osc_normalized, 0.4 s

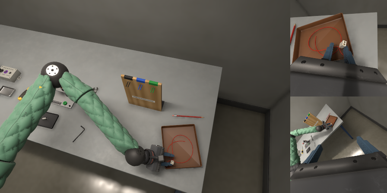R 747 -86 438, 17 78 -60, 80 -46 -37, 110. L 756 552 35, 73 18 -66, -11 -92 -37, 32. Camera 745 319 1038, -15 49 -86, 98 17 -7

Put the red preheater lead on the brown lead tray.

[0.000, 0.000, 0.000, 0.000, 0.000, 0.000, -1.00, -0.003, -0.001, 0.009, 0.000, 0.000, 0.000, 0.42]
